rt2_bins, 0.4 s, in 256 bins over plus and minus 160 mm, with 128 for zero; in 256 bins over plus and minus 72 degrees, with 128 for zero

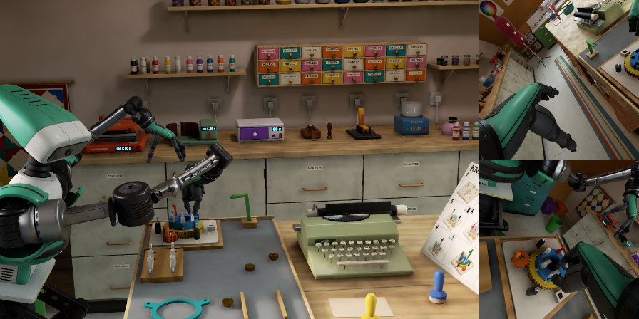R 508 111 110, -4 6 -100, -66 75 7, 2, tips 15 35 125, 16 59 126, 7 45 63, -10 43 56, -22 42 51. L 418 431 200, 0 -1 -100, -100 0 0, 96, tips 15 12 123, 21 -106 124, 4 -106 125, -13 -107 122, -28 -104 102. Base. Camera 527 -1713 701, 7 97 -23, 100 -8 -2

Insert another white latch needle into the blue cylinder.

0 128 126 144 128 128 127 230 128 124 128 127 133 128 128 127 131 128 127 131 128 127 130 128 128 128 128 128 128 0 128 128 128 128 128 128 128 128 128 128 128 128 128 128 128 128 128 128
